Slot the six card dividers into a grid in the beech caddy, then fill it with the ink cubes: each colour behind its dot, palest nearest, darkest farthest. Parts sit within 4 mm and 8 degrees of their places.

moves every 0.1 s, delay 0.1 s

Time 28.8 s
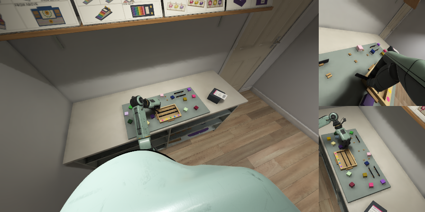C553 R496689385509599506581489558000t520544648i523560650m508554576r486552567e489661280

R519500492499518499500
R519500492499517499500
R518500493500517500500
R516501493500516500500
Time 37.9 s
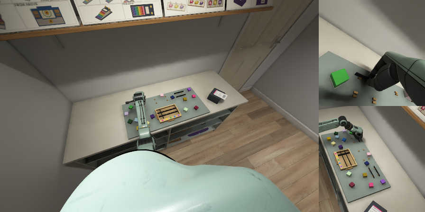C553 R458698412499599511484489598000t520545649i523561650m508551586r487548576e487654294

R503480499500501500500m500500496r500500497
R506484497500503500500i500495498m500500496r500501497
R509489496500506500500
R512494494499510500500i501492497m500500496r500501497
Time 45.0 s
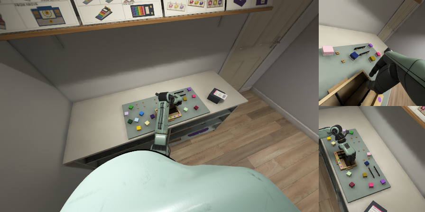C553 R539687394507600506573491568005t519539648i521573650m507552590r487548580e505659286

R522498513501481500500
R522498513501481500500
R522499513501481500500
R523499513501482500500
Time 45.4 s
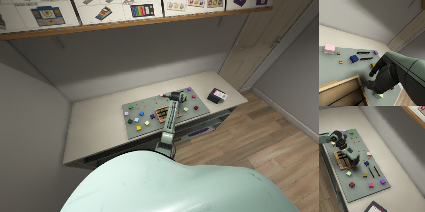C553 R548686400506600508550491586005t519539648i521573650m507552590r487548580e512657288

R523499513501482500500
R523498513501481500500
R522498513500481500500
R522498513500481501500
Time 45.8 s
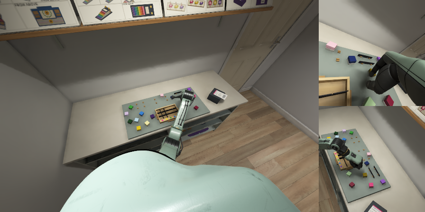C553 R558686406503599510523490597005t519539648i521573650m507552590r487548580e521652293

R522498513501482501500
R520499512501484500500
R517499510500486500500
R512498507500489500500
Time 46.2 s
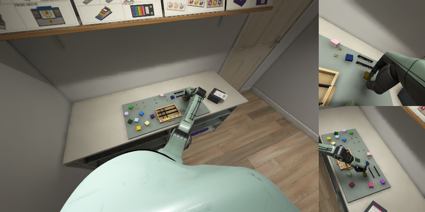C553 R568685412500599510496490599005t519539648i521573650m507552590r487548580e532643302

R508498504501493500500
hold
R501500500
R500500500500500500500
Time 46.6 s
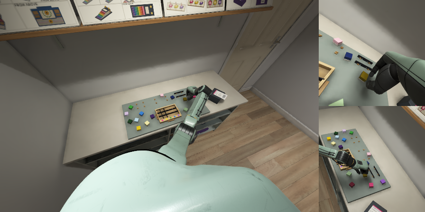C553 R572684414499599511484489598005t519539648i521573650m507552590r487548580e537637306

hold
B501500500
R500500499 B508500500
B522500500
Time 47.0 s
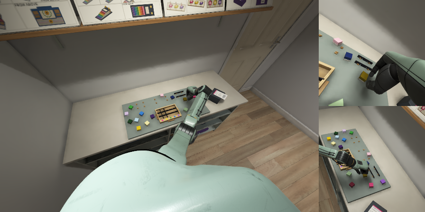C553 R572684414499599511484489598005t519538648i521573650m507552590r487548580e538636306

B535500500
B542500500
B543500500
B537500500
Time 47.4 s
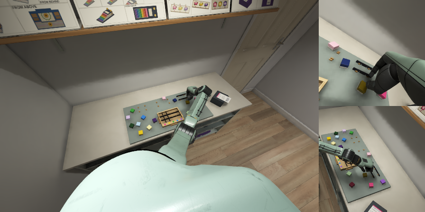C553 R572685414499599511484489598005t519538648i521573650m507552590r487548580e538637305

B525500500
B510500500
hold
hold
